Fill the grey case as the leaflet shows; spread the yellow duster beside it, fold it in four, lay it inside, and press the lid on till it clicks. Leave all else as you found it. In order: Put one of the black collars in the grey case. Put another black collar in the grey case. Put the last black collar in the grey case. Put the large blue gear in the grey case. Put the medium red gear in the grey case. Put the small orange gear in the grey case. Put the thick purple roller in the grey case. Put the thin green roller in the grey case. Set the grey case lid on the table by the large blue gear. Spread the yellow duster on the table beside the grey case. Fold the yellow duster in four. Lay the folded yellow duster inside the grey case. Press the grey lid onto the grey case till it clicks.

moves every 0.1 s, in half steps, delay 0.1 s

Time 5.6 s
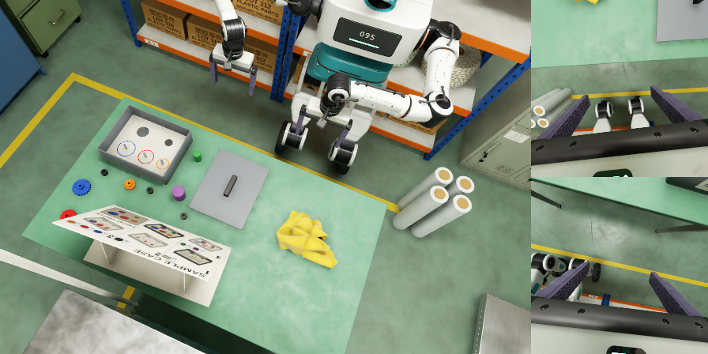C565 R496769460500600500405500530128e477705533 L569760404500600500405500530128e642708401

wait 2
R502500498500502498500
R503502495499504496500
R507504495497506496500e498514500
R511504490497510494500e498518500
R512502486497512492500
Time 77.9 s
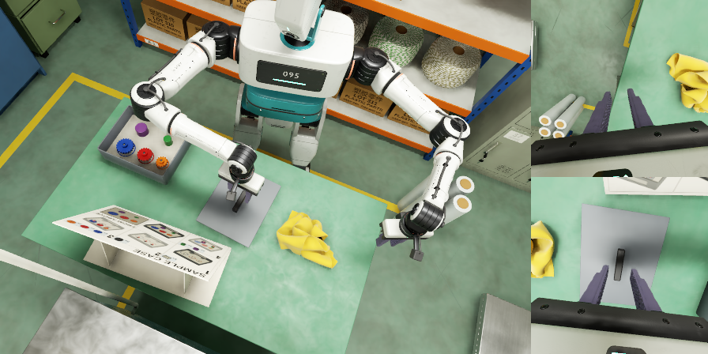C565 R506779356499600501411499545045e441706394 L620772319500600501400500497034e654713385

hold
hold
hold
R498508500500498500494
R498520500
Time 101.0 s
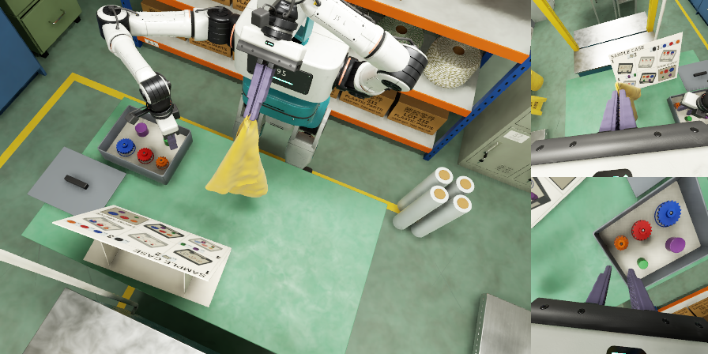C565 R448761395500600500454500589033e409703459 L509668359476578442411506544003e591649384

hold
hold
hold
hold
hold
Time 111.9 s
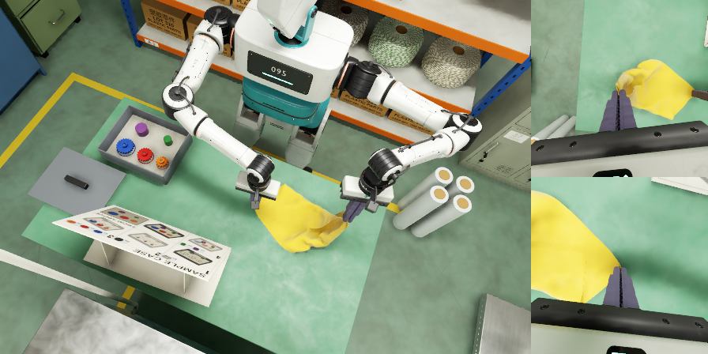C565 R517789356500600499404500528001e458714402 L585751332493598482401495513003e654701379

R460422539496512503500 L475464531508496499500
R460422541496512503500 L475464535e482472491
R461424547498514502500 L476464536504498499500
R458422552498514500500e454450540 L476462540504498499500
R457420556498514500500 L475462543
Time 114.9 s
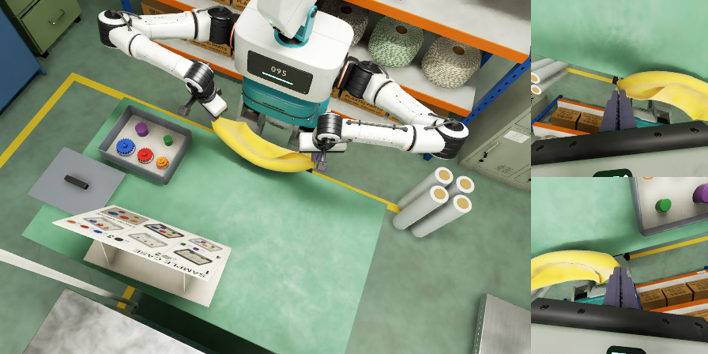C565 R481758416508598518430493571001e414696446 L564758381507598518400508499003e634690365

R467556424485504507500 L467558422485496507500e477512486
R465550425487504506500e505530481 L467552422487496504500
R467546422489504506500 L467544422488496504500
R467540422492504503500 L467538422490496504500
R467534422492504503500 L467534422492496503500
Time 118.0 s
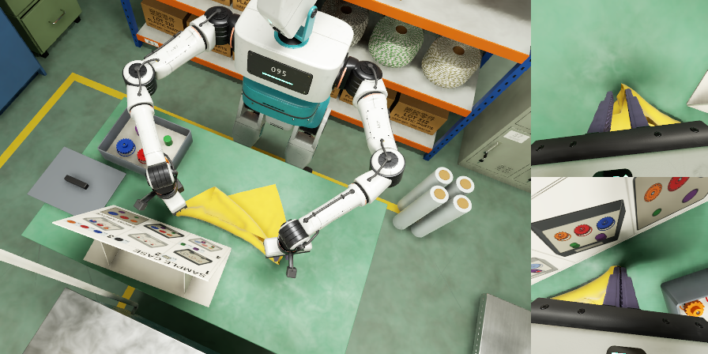C565 R453789347500600500439500579001e431713419 L540787310500600500402500481026e600705352

R506498501498508500500 L501454553500470500500
R508498501500512500500 L505474576500468500500
R510498500500514500500 L507492594500468500500e544476511
R510498500500516500500 L511502602502468500500e540478512
R511498502500516500500 L509504604502468500500e530484509
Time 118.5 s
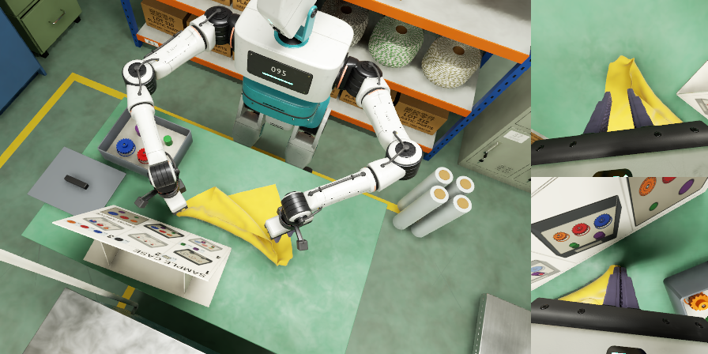C565 R454789347500600500446501584001e431713419 L540777326500600499411499454034e609697354

R511498502500516500500 L509504604502468500500e524488508
R511498502500516500500 L509504604502468500500e517486507
R511498502500516500500 L509504606502466500500e511486506
R510498500500516500500 L509502604502468500500e505490503
R508498501500516500500 L507502594502470502500e501488504
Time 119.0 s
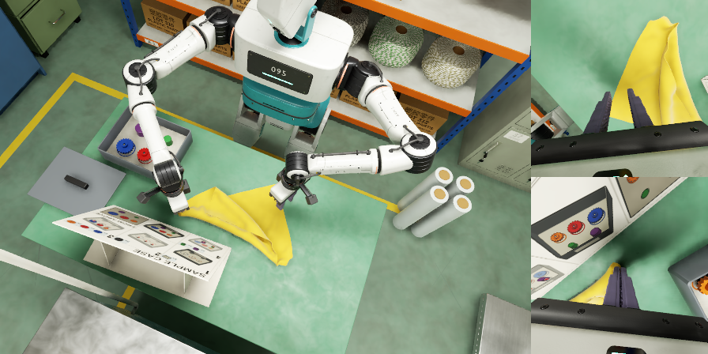C565 R457788348500600499459501591001e431713418 L542777355500600499430499429034e615692357

R508498501500514500500 L507502582502474502500
R506500501500510500500 L506502560504482499500
R504500501 L502502536502488500500
R502500500500502500500 L501502516
L501500506
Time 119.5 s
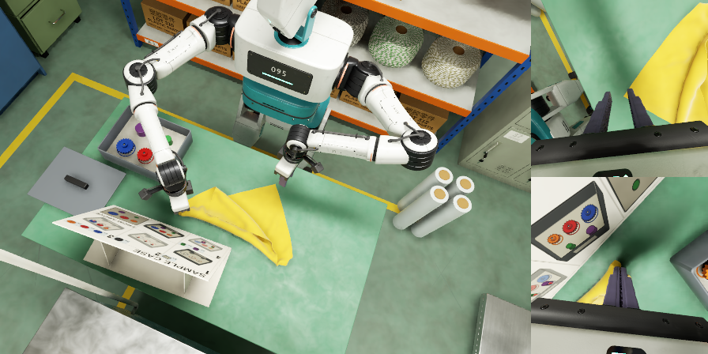C565 R459788348500600500469500595001e431712418 L544778374500600499446499416034e614690357

hold
hold
L490510500502498500500
L480522499502494500500
L467540499500490500500
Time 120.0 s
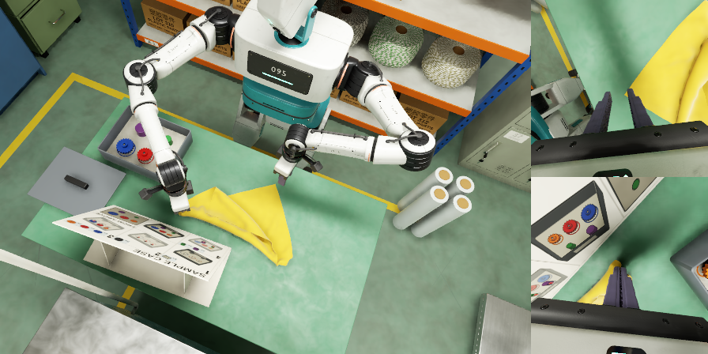C565 R459788348500600499470500595001e431712418 L542779374500600500448500415034e613690357

L460552501500488500500e434486495
L472554501500492500500e423442513
L488548498e431426524
L498534498498498502500e449446523
L502522498e468470515
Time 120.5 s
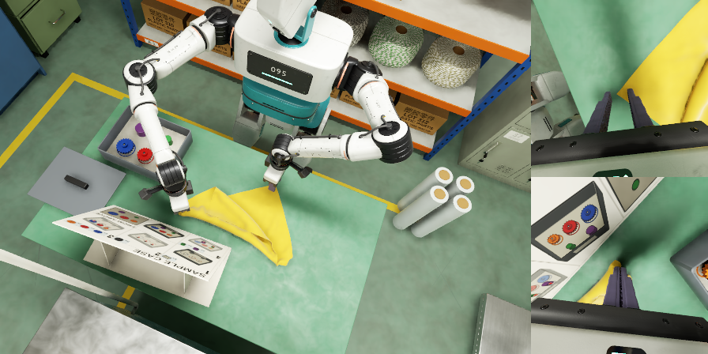C565 R459788348500600499470500595001e431712418 L536793374501600500453500411034e595682357

Le483486509
L502508500502500500467
hold
hold
hold
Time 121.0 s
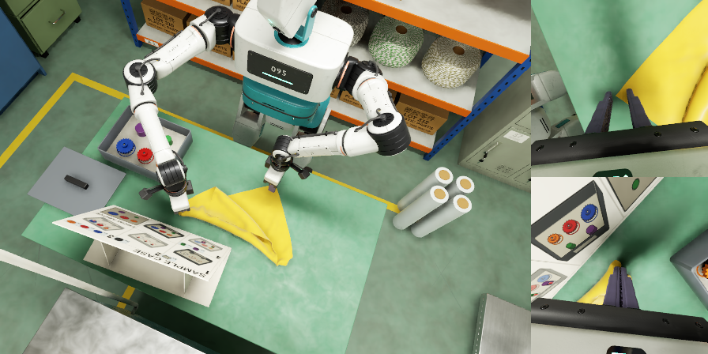C565 R459788348500600499470501595001e431712418 L535794374499600499454499411019e591678360

hold
hold
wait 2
R501488506500502500500 L505494503
R504472512500504500500 L509478505
R507448519500506500500 L511448502500502500500
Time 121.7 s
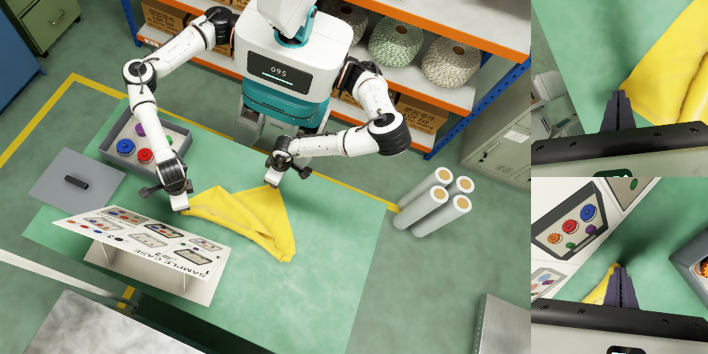C565 R459786349500600499471501596001e431712418 L536792374500600500454500411002e592677360

R509432529500510500500 L512424500
R512424537500512500500 L514416500500502500500
R515422542500512500500 L518416501498502498500
R519420552498514498500e479456534 L522414498496504499500e552462532
R520420560498516498500 L526412498496504501500e557466535
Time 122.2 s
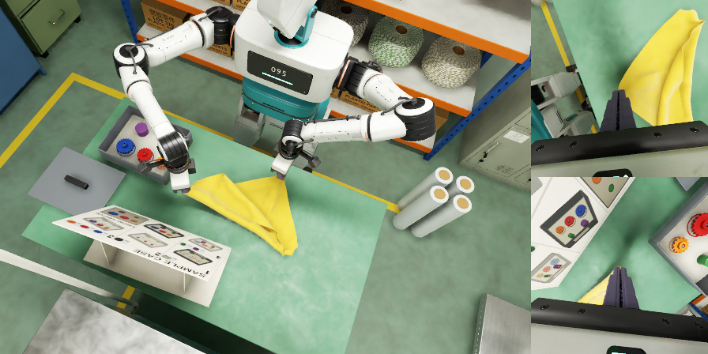C565 R462766358500600498480502598001e426703424 L540771374499600498453498412002e605669365

R523422567496518501500 L528414499496502501500e560474535
R526424573494518501500 L530416499494502501500e559480537
R527424575494518499500 L530418499494502501500
R527424575496518499500 L530418499494504501500
R525426575496518501500 L530418497494504501500
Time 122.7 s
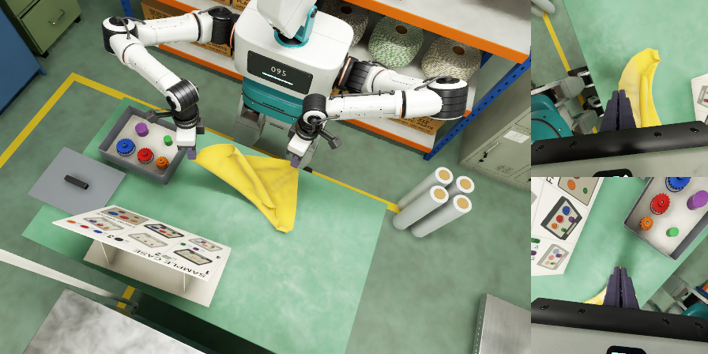C565 R469745378499600491497509600001e420692437 L548748374497600493450492414002e622663376

R525426575496518501500 L532420497494502501500
R527424575494518501500 L532420499492502501500
R526424573494518503500e506450537 L530418499492502501500e534506521
R524430571496518503500 L528422499494502501500e527508514
R523436563498516500500 L526434498494502501500e521502515
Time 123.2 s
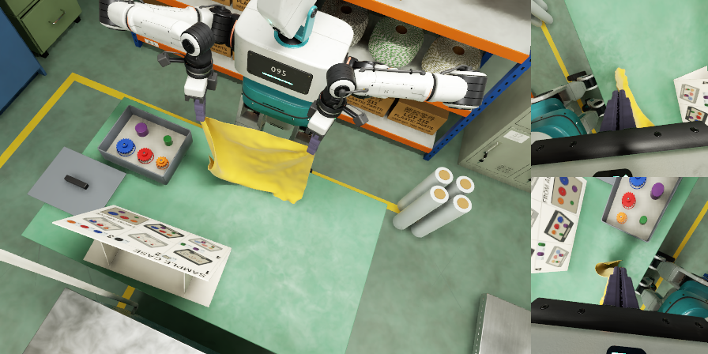C565 R475724398495599485514516598001e419681448 L556725374494599486448485416002e635663384

R515454544498510500500 L518452497e512498514
R509472527500506500500 L510470498498502500500
R504488513 L504486499
hold
R500500500500500500500
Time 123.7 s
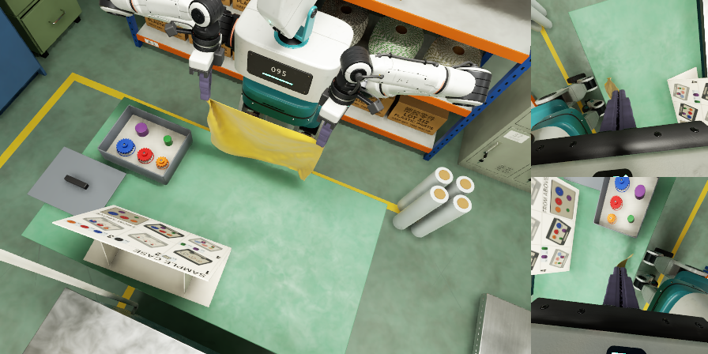C565 R478715407494598484521517596001e421674453 L560715373493598484447483417002e638664387

hold
hold
hold
hold
hold
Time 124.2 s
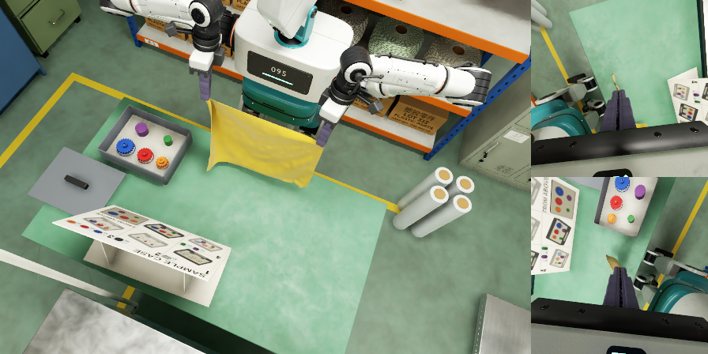C565 R478715407494598484521517596001e421674453 L560715373493598484447483417002e638664387

hold
hold
hold
hold
hold
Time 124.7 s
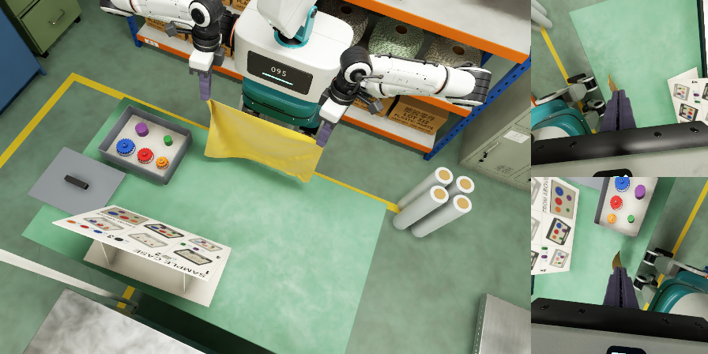C565 R478715407494598484521517596001e420674453 L560715373493598484447483417002e638664387

hold
hold
hold
hold
hold
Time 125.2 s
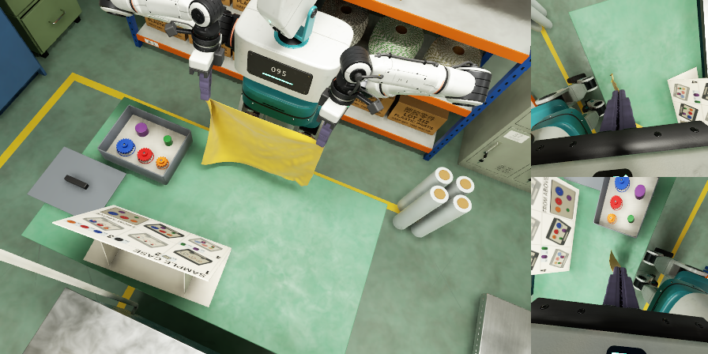C565 R478715407494598484521517596001e420674453 L560715373493598484447483417002e638664387

hold
hold
hold
hold
R506504511506502499500 L506506511505498495500
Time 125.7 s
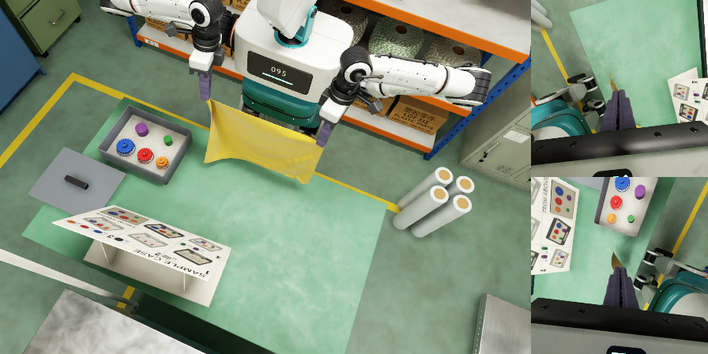C565 R478715407494598484521517596001e420674453 L560715373493598484447483417002e638664387

R510512527513506496500 L512512526511494492500
R518520546521510492500 L521520543519490491500
R524526561527512490500 L528526558526488488500
R528528568531512489500 L531530566530488485500
R528530568532514487500e494510503 L531530568532488485500e501504496
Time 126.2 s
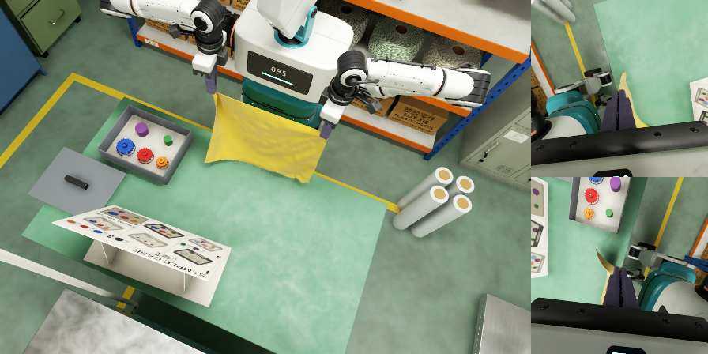C565 R482720418499600501529499596001e420675452 L565720384502600500453501412002e638664386

R527532566532514487500e491514506 L529532566532486487500e505508495
R526538561528514487500e488522502 L526538559529486489500e507514491
R518556536523514490500e486530498 L516554536521486490500
R506572509515514495500 L504572512513486492500
R491578485506514501500 L491578485503486495500
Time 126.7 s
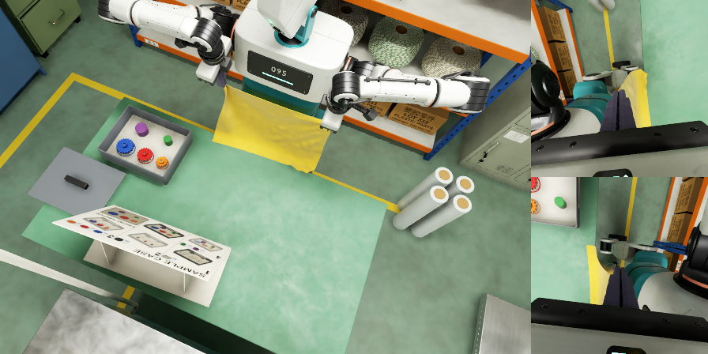C565 R488733433511596526540472587001e417680452 L571733399511596525466528410002e639667384

R484576464496512503500 L484578464496488501500
R477572447491512506500 L477574447490488504500
R473570436487512506500e494522491 L473568436485488505500e480508479
R472568432485510507500 L470566432483490505500e476504480
R470566432485510509500 L470566432483490505500e474508478
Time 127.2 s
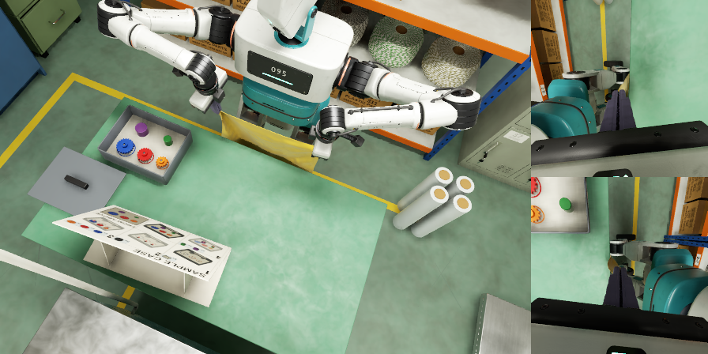C565 R483753420510597520551478583001e415689449 L566753386508597521477522405002e634672376

R468564430485512509500 L470564428485488505500e472510476
R468560428487512508500 L468560426485488505500e469510475
R468556426489512508500 L468556426487488504500e465510475
R469552424489512506500 L467550424487488504500
R467546424489514506500 L467544424488486504500
